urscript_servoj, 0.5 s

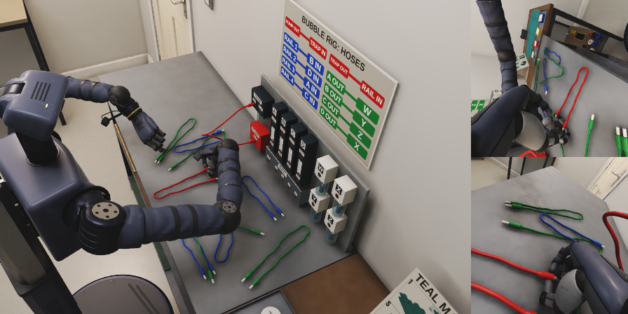R joints 68 22 -80 73 95 -55 -28, 560 9 -4, -15 5 -99, 30 95 0, 5, tips 17 32 106, 18 61 108, 7 43 74, -10 41 66, -22 39 59. L joints 69 64 -72 128 95 -47 -66, 438 112 135, 53 -22 -82, 38 93 0, 16, tips 15 -25 124, 15 -69 125, 6 -43 74, -10 -40 66, -21 -39 60. Torso joints 674. Base. Camera -78 -871 1157, 47 53 -71, 75 -66 0
servoj([1.1834, 0.3827, -1.4012, 1.2823, 1.6503, -0.9590, -0.4840]) # right
rq_move(241) # right
set_thumb([0.017, 0.032, 0.106]) # right
set_index([0.018, 0.061, 0.108]) # right
set_middle([0.007, 0.043, 0.074]) # right
set_ring([-0.010, 0.041, 0.066]) # right
set_little([-0.022, 0.039, 0.059]) # right
servoj([1.2062, 1.1099, -1.2643, 2.2342, 1.6517, -0.8138, -1.1551]) # left
rq_move(211) # left
set_thumb([0.015, -0.025, 0.124]) # left
set_index([0.015, -0.069, 0.125]) # left
set_middle([0.006, -0.043, 0.074]) # left
set_ring([-0.010, -0.040, 0.066]) # left
set_little([-0.021, -0.039, 0.060]) # left
set_torso([0.674])
set_base([0.000, 0.000, 0.0000])

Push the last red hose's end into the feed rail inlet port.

servoj([1.1827, 0.3785, -1.3990, 1.2701, 1.6538, -0.9622, -0.4931]) # right
rq_move(255) # right
set_thumb([0.018, 0.035, 0.104]) # right
set_index([0.019, 0.055, 0.106]) # right
set_middle([0.007, 0.043, 0.072]) # right
set_ring([-0.010, 0.041, 0.064]) # right
set_little([-0.021, 0.039, 0.058]) # right
set_thumb([0.015, -0.024, 0.125]) # left
set_middle([0.006, -0.044, 0.074]) # left
set_little([-0.021, -0.039, 0.059]) # left
set_base([0.000, 0.000, -0.0001])
